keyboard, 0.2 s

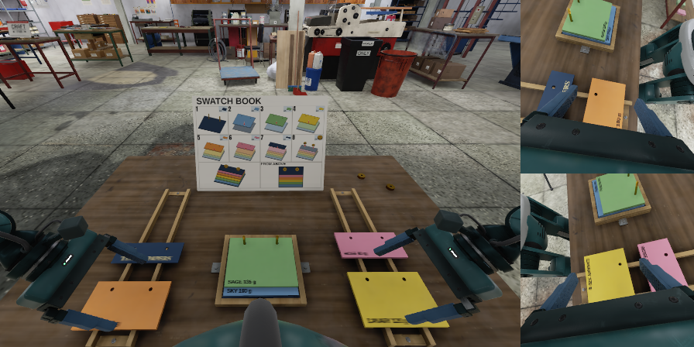R 256 399 167, -63 77 -1, -1 1 100, 110. L -247 398 153, 63 77 -3, -3 -2 -100, 102. Base. Head 0 39. Camera 477, 0 64 77, 100 0 0

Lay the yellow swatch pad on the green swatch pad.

R> d17 f15 s8 j2 L> a17 f13 s9 l2
